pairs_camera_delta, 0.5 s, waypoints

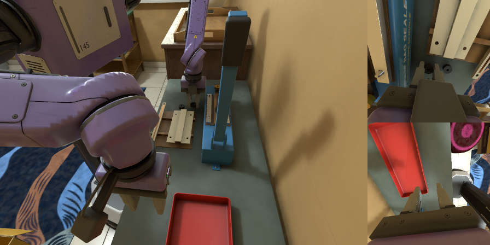R -66 146 348, 4 74 67, -99 -6 12, 40. L 42 -80 822, 4 74 67, -99 -5 12, 24. Base. Camera 524, -4 -74 -67

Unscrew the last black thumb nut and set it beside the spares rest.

R: position x=+0 y=+0 z=+0 | L: position x=+1 y=+10 z=+9 rotation rx=-0.2 ry=-0.1 rz=-0.2 grip=-5 | base forward=+0 left=+0 turn_left=+0.0
